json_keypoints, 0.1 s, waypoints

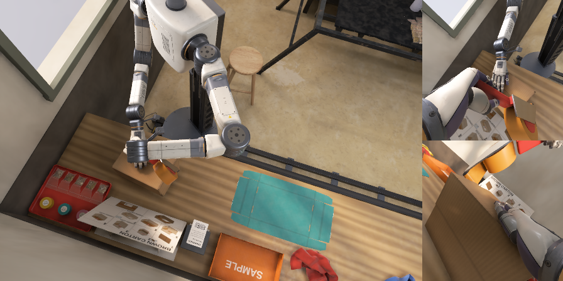R 440 224 936, 23 41 -88, 44 76 47, 28, tips 50 106 74, 27 143 97, 4 153 102, -18 145 98, -40 123 85. L 445 326 1208, -14 21 -97, -11 97 23, 17, tips 12 -28 124, 21 -58 125, 5 -62 127, -12 -50 119, -27 -56 109. Base. Camera 510 734 2241, -28 -26 -92, -79 61 6
{"right": {"points": [412.5, 174.9, 1041.7, 429.2, 206.0, 924.6, 450.4, 242.4, 947.0], "thumb": [50.0, 105.5, 74.2], "index": [26.6, 143.3, 96.7], "middle": [4.2, 153.2, 101.8], "ring": [-18.0, 145.1, 97.5], "little": [-40.1, 123.0, 85.1]}, "left": {"points": [461.8, 300.5, 1324.3, 442.6, 343.8, 1212.6, 446.6, 308.3, 1204.2], "thumb": [12.4, -28.3, 124.1], "index": [21.3, -58.1, 124.9], "middle": [4.9, -61.8, 126.7], "ring": [-11.8, -49.7, 119.0], "little": [-27.3, -56.1, 109.0]}, "base": [0.0, 0.0, 0.000]}

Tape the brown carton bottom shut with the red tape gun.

{"right": {"points": [413.0, 174.5, 1033.0, 429.2, 203.7, 915.4, 449.8, 239.8, 936.4], "thumb": [49.0, 105.3, 75.2], "index": [27.6, 142.5, 98.0], "middle": [4.9, 151.4, 103.8], "ring": [-17.0, 144.6, 97.9], "little": [-40.1, 122.9, 85.2]}, "left": {"points": [485.0, 258.6, 1314.7, 462.2, 306.0, 1206.3, 464.2, 286.3, 1199.3], "thumb": [21.3, -70.3, 104.1], "index": [19.5, -39.4, 115.9], "middle": [5.0, -48.1, 119.2], "ring": [-11.2, -47.8, 118.6], "little": [-27.2, -56.1, 109.0]}, "base": [0.2, -0.1, -0.001]}
